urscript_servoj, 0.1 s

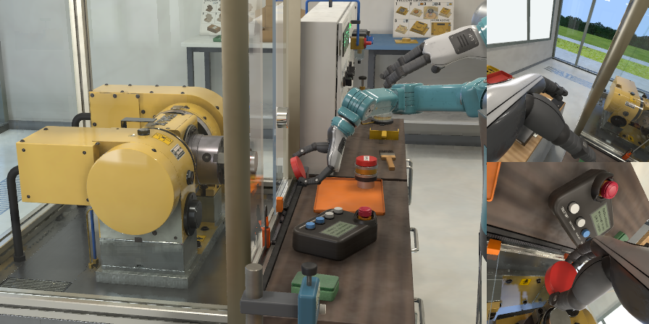R joints 82 54 -72 117 -121 63 95, 582 -208 175, 92 -9 -39, -24 64 -73, 56, tips 15 12 124, 21 83 125, 4 83 125. L joints 114 81 -37 117 97 -94 95, 401 333 519, 44 -67 -60, -82 -57 4, 96, tips 15 12 123, 21 -106 124, 4 -106 125. Torso joints 255. Base. Camera 628 1638 750, 5 -96 -29, -100 -5 -1
servoj([1.4303, 0.9504, -1.2517, 2.0414, -2.1153, 1.1037, 1.6529]) # right
rq_move(106) # right
set_thumb([0.015, 0.012, 0.124]) # right
set_index([0.021, 0.083, 0.125]) # right
set_middle([0.004, 0.083, 0.125]) # right
servoj([1.9834, 1.4056, -0.6418, 2.0386, 1.6914, -1.6437, 1.6549]) # left
rq_move(0) # left
set_thumb([0.015, 0.012, 0.123]) # left
set_index([0.021, -0.106, 0.124]) # left
set_middle([0.004, -0.106, 0.125]) # left
set_torso([0.255])
set_base([0.000, 0.000, 0.0000])

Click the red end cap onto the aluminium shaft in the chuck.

servoj([1.4063, 0.8946, -1.2850, 2.0392, -2.3746, 1.0377, 1.7599]) # right
rq_move(146) # right
set_thumb([0.017, 0.043, 0.118]) # right
set_index([0.020, 0.064, 0.123]) # right
set_middle([0.005, 0.070, 0.123]) # right
